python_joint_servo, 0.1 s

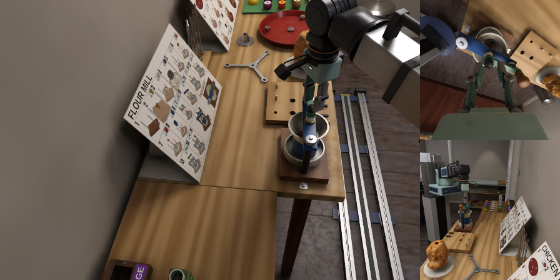R joints 22 97 68 68 0 -97 -84, 596 -226 229, 0 -1 -100, 88 -48 0, 30. Torso joints 695. Camera 377 333 779, 48 -44 -76, -76 -64 -11
arm.servo_j([0.391, 1.692, 0.068, 0.068, -0.004, -1.689, -1.463])
arm.gripper.move(0.030)
torso.move(0.695)

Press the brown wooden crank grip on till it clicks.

arm.servo_j([0.388, 1.668, 0.066, 0.066, -0.001, -1.667, -1.460])
